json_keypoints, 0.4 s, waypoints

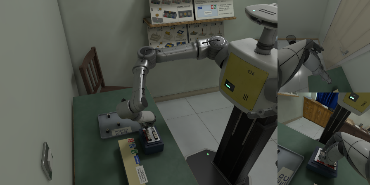R 546 -150 127, -8 -19 -98, -99 15 5, 4, tips 16 35 134, 17 63 135, 7 49 68, -11 46 61. L 501 379 583, 68 -32 -66, -19 -94 27, 104, tips 9 10 133, 25 -112 135, 6 -113 135, -11 -113 131. Base. Camera 888 542 939, -31 -73 -61, -92 39 0
{"right": {"points": [555.9, -127.6, 244.3, 558.4, -152.1, 126.2, 534.4, -148.5, 127.5], "thumb": [16.1, 35.5, 133.8], "index": [17.0, 63.2, 135.4], "middle": [7.0, 48.6, 67.6], "ring": [-10.7, 46.5, 60.5]}, "left": {"points": [419.8, 417.7, 662.3, 489.7, 320.5, 599.9, 513.0, 437.4, 566.6], "thumb": [8.8, 9.9, 133.1], "index": [24.9, -112.5, 134.8], "middle": [6.5, -112.5, 135.3], "ring": [-11.4, -113.3, 131.3]}, "base": [0.0, 0.0, 0.000]}

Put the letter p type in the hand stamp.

{"right": {"points": [564.7, -129.5, 239.0, 557.8, -151.9, 120.9, 538.2, -148.9, 123.1], "thumb": [17.1, 50.3, 128.9], "index": [18.9, 49.5, 130.7], "middle": [7.0, 48.6, 67.4], "ring": [-10.7, 46.6, 60.6]}, "left": {"points": [419.8, 418.0, 662.2, 489.7, 320.9, 599.7, 512.9, 437.7, 566.5]}, "base": [0.0, 0.1, 0.000]}
